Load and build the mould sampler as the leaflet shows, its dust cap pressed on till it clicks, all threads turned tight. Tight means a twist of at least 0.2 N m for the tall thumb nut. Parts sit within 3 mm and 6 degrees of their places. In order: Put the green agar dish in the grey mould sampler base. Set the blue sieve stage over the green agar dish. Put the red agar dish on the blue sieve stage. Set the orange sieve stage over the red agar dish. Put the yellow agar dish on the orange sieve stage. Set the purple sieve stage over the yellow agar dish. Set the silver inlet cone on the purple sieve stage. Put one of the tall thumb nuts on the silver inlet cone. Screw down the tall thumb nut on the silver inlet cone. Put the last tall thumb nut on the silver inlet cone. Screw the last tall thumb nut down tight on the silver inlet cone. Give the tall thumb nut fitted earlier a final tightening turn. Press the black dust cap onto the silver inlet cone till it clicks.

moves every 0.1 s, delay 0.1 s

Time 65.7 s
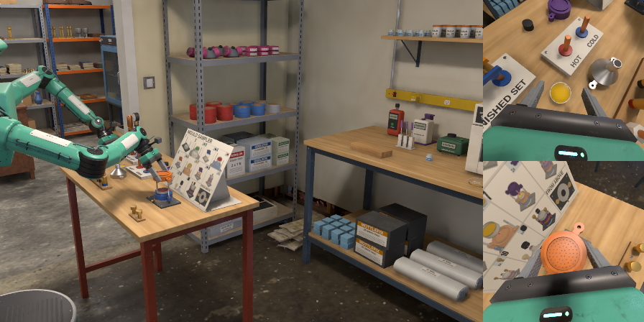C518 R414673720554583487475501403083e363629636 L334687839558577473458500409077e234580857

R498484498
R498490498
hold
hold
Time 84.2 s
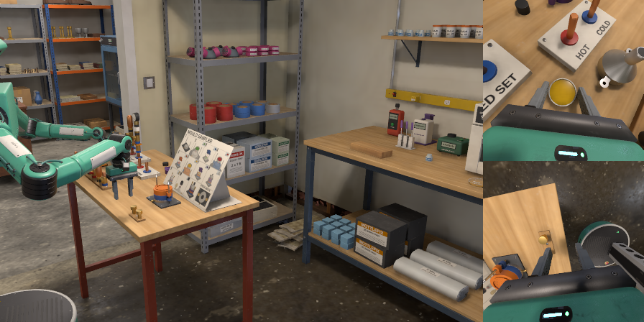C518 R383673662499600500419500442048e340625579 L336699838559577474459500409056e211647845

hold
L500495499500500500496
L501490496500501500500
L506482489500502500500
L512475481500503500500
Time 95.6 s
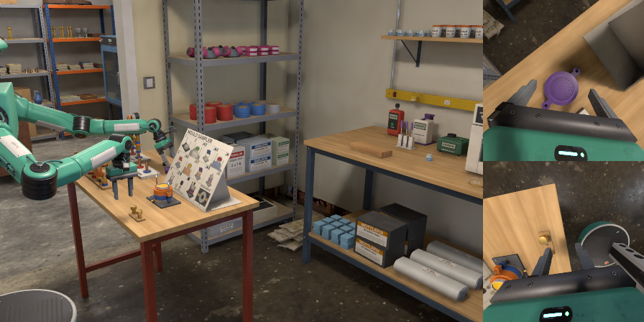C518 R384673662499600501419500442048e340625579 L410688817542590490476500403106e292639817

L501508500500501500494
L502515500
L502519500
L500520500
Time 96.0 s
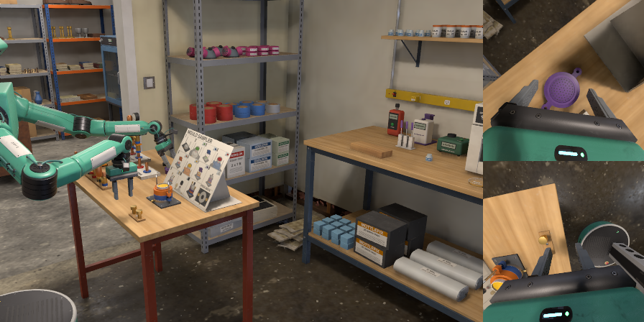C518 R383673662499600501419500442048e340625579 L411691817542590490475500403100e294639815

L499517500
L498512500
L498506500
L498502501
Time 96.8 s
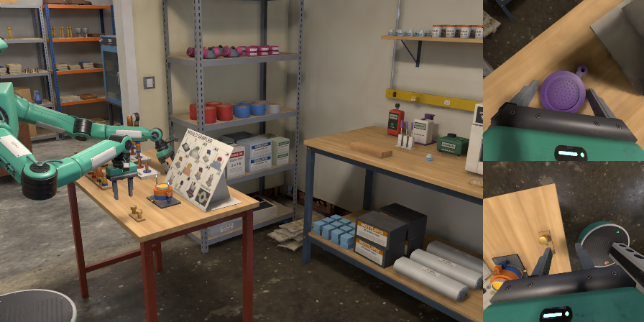C518 R384673662499600501419500442048e340625579 L411700817542590490475500403100e295641812

hold
hold
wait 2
L498493500500500500490
L498486500
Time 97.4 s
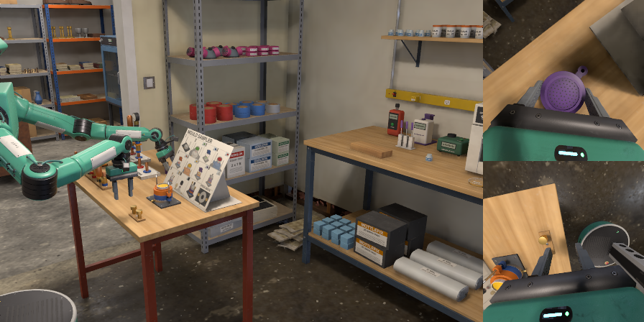C518 R384673662499600501419500442048e340625579 L411700817543590490475500403083e295641812

L498473500
L497464498e502492506
L493462491499501500500e497496507
L487466483
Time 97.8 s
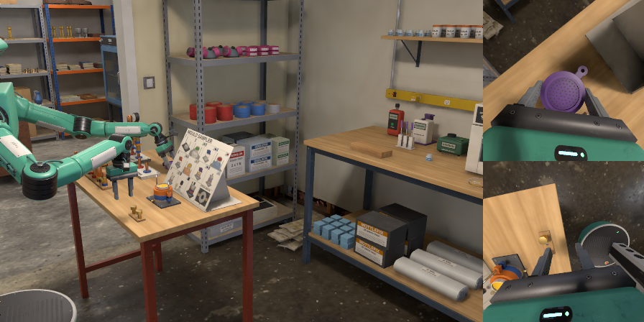C518 R384673662499600501419500442048e340625579 L411691817543590490475501403083e294639815

L480474474500501500500
L474480465500502500500
L470485458
L468486455500502500500
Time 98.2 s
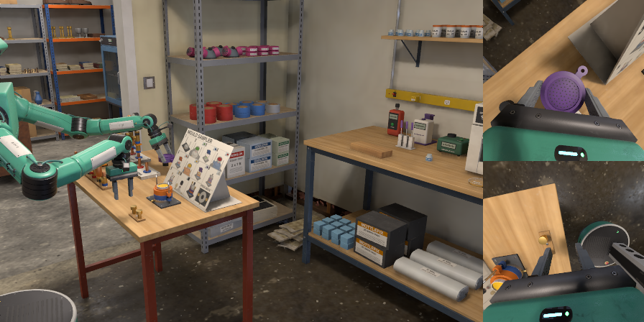C518 R384673662499600501419500442048e340625579 L403679806543590489474500404083e287641821

L468487455500502500500
L468487454499502500500
L468487454499502501500
L468486453500503501500e497510495
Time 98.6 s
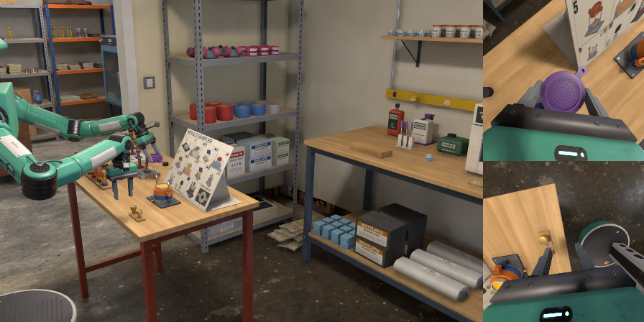C518 R384673662499600501419500442048e340625579 L389673785543590488471500404083e280646824

L473488452
L481491452500502500500
L494493449499502500500
L505496448499502500500
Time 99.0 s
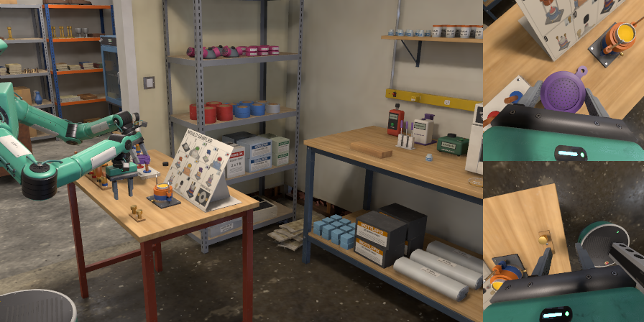C518 R383673662499600501419500442048e340625579 L379669768542590487469501405083e280649821

L513498447500502500500
L517499448500502500500
L517499448500502500500
L517499449500502499500
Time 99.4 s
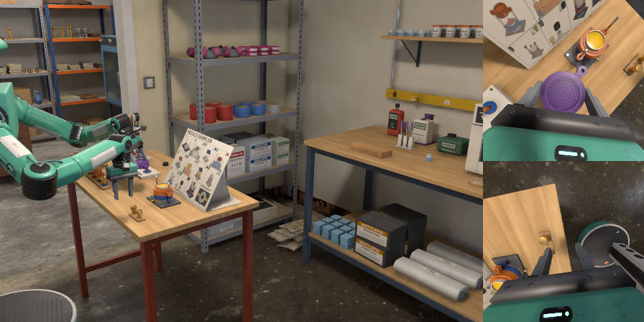C518 R384673662499600500419500442048e340625579 L384669746541590485466500406083e292649809

L517499448500502499500e525496458
L517499449500502500500e523495456
L516499451
L514499456499502499500
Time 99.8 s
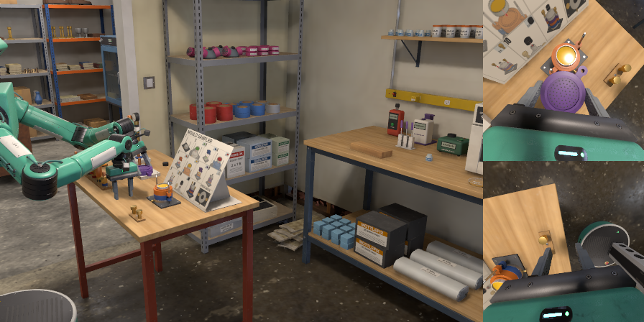C518 R384673662499600500419500442048e340625579 L393669721540590484463500407083e305646787

L510498469
L505498481
L501498492500500500500
hold
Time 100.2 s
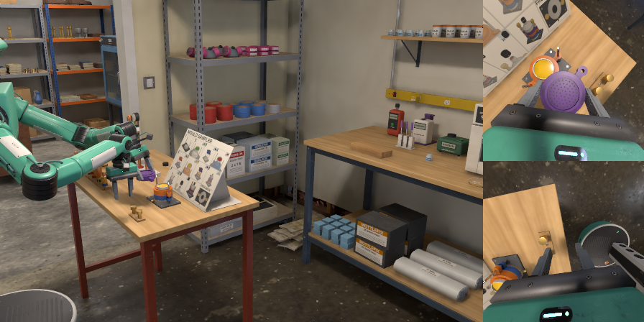C518 R384673662499600501419500442048e340625579 L397669708540590483462500408083e308644779

L499498501
hold
hold
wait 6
L501499502
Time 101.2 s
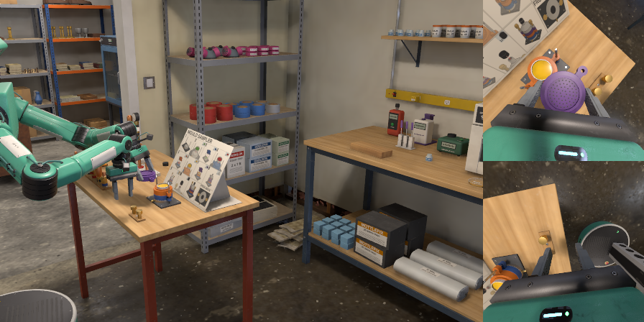C518 R384673662499600501419500442048e340625579 L397669708540590483462500408083e308644779

L505499504
L511499508
L516499512
L519499515
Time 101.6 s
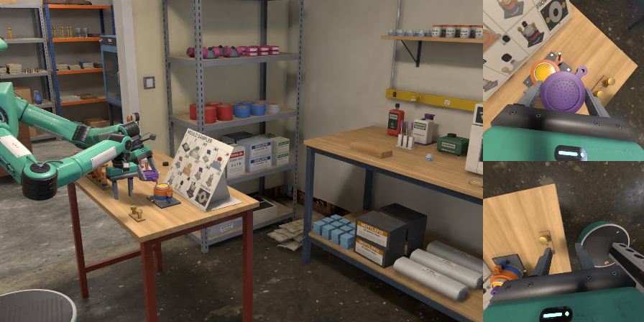C518 R384673662499600501419500442048e340625579 L401669711540590483462500408083e309643779

L521499516
L520500514
L517502512
L511504509
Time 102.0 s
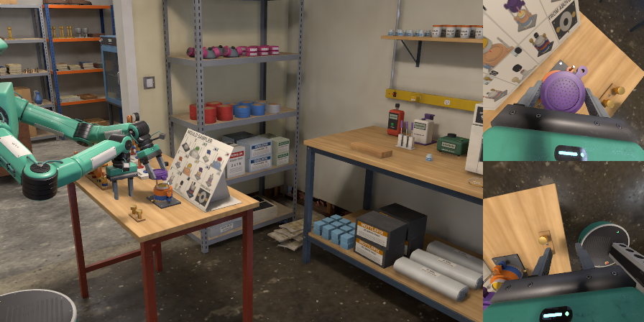C518 R384673662499600501419500442048e340625579 L410670716540590483461500408083e312638778

L505507505
L501508502
L499508501
L500507502
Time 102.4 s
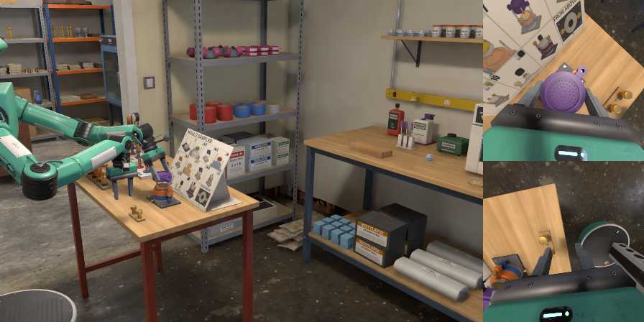C518 R384673662499600501419500442048e340625579 L413674718540590483462500408083e312638776

L500506503
L497503502
L495501501
L496500498
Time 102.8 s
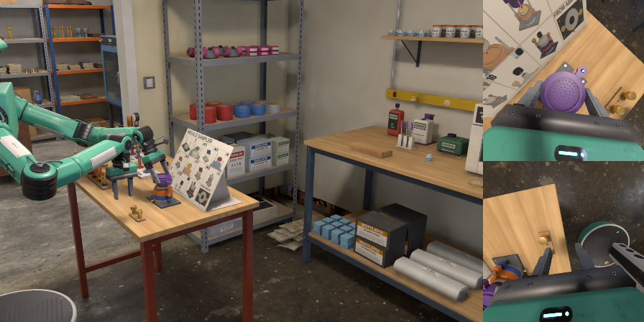C518 R384673662499600501419500442048e340625579 L413676718541590483462500408083e311639777

L499500497
L500498499
L499498503
L499500503e499503496
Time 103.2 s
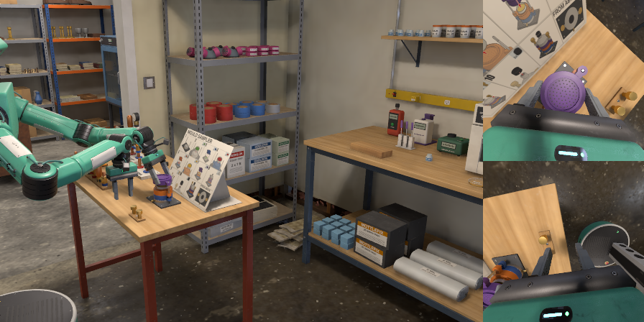C518 R384673662499600501419500442048e340625579 L413677718540590483462500408083e312639776

L498502501e499504495
L498502500
hold
hold
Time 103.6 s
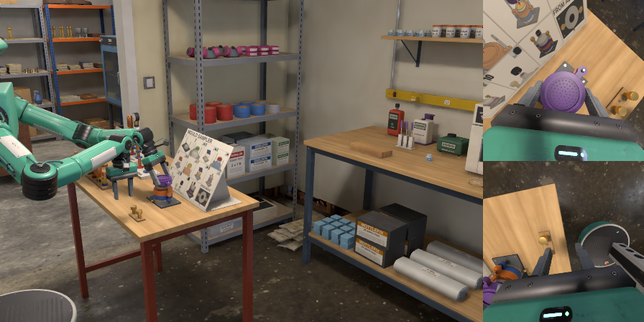C518 R384673662499600501419500442048e340625579 L413678718540590483462500408083e311640775

L498498500
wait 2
L498501500
L498503500
L498507501
L499509501
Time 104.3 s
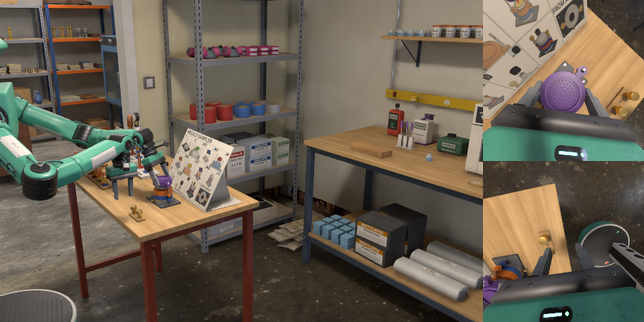C518 R384673662499600501419500442048e340625579 L413679718540590483462500408083e311641775

L499509501
L499507501
L498504501
L498502500
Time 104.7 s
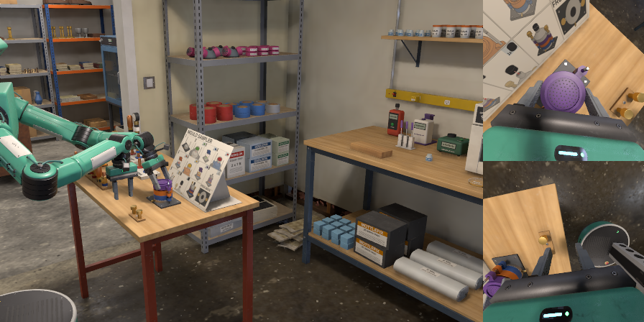C518 R384673662499600501419500442048e340625579 L413683718540590483462500408083e310642775

hold
hold
hold
L498499501500500500510
hold
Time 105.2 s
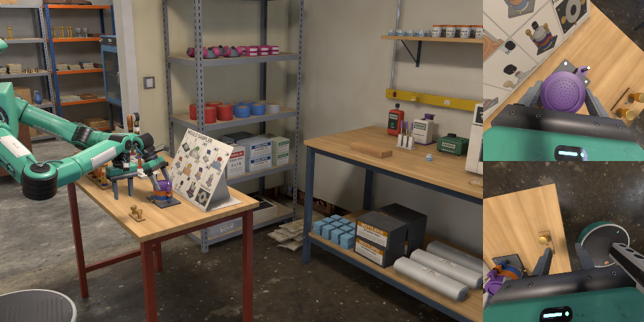C518 R384673662499600501419500442048e340625579 L413684718540590483462500408083e310642774

hold
hold
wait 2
L498493501
L497487501
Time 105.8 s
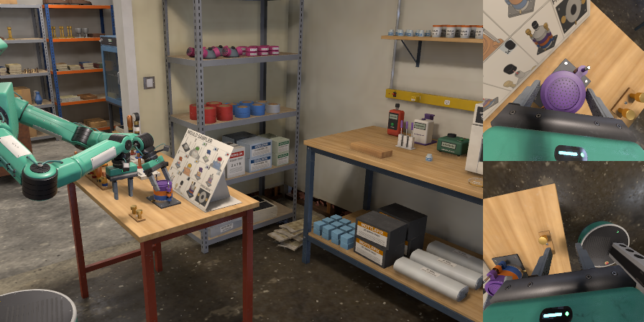C518 R384673662499600501419500442048e340625579 L413684718540590483462500408093e310643775

L493478503499501499500
L486473507499502499500
L478473515499504498500
L471479524499506498503
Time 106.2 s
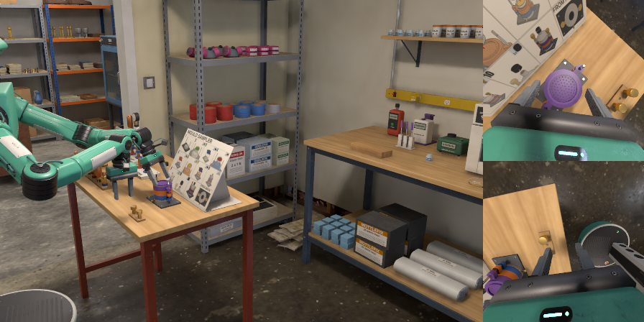C518 R384673662499600501419500442048e340625579 L409675720541589482460500408093e308642783

L467489532498506498500
L467497537497506498500e472517541
L466503542498507498500e467518542
L465504543498508498500
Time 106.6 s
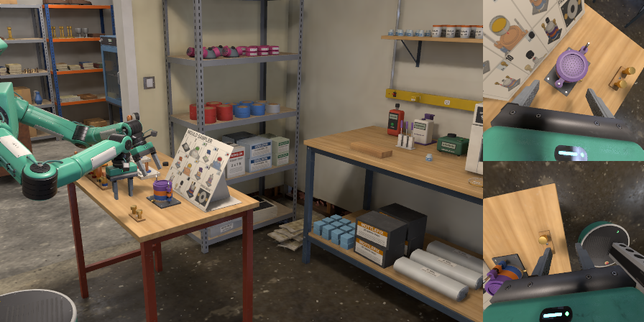C518 R384673662499600501419500442048e340625579 L396671734543587476452499412096e297649801

L465504544498507498500
L466504543498507498504
L465505543498507498500
L465504543498507497504
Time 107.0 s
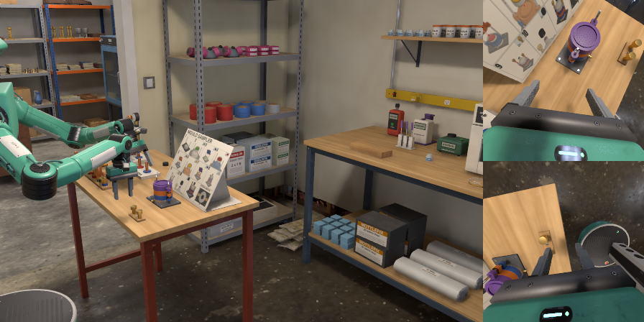C518 R384673662499600501419500442048e340625579 L384673750543585470444499417097e284652815

L466504544498507497500
L466504543498507498500
L466504542497507498500
L465504543497507498503e454498525
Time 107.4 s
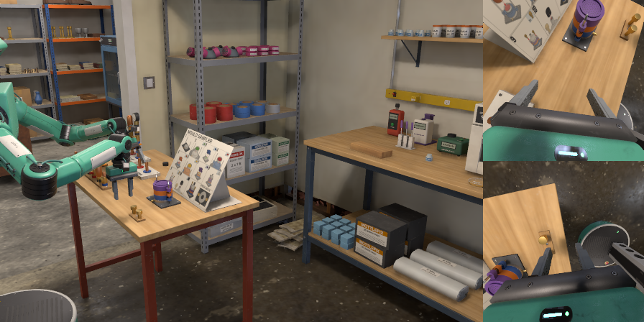C518 R383673662499600501419500442048e340625579 L368675770543582462435499424101e261652833

L465504543498507498500
L466503542498506498500
L466503543498506498500
L465504543498507497503
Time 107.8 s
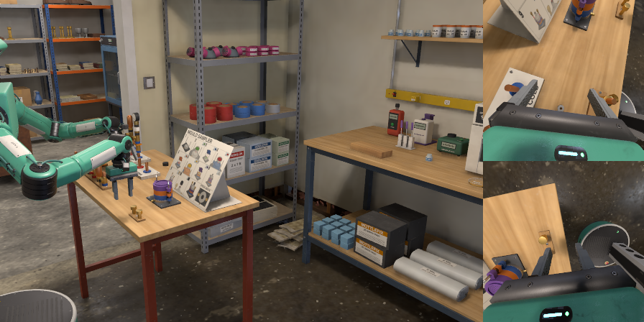C518 R383673662499600501419500442048e340625579 L354677788541580456428499431104e241649843

L468504539498507497500
L472503534498506498500
L479502525499504499500
L486501516
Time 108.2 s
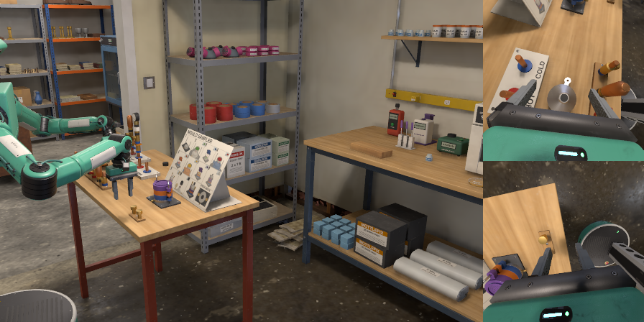C518 R383673662500600500419500442048e340625579 L342678803540577450422500437107e229644847

L493500507500501500500
hold
hold
L499499500
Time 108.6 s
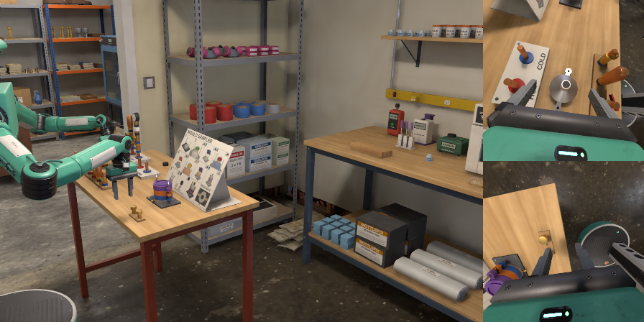C518 R383673662499600500419500442048e340625579 L339679807540577449421500439107e225642848

hold
hold
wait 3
L500500498
hold
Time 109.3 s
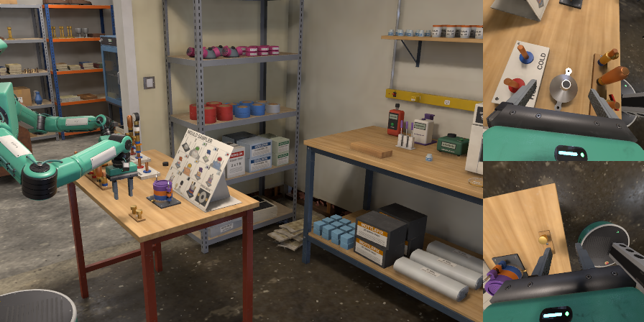C518 R383673662499600500419500442048e340625579 L339679807540577449421500439107e225642848

hold
hold
L500503498
L501510495500500500496
L502520491
